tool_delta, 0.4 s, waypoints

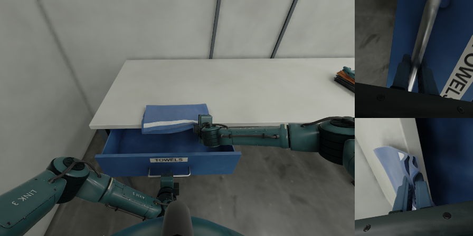R 106 497 509, -3 56 83, 0 83 -56, 7. L -38 645 344, 1 47 88, -1 -88 47, 14. Base. Head 0 42. Camera 1335, 0 67 74, 100 0 0

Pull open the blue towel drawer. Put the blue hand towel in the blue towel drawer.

R500501501500500500497 L502481469508502500490 B501500500 E500499
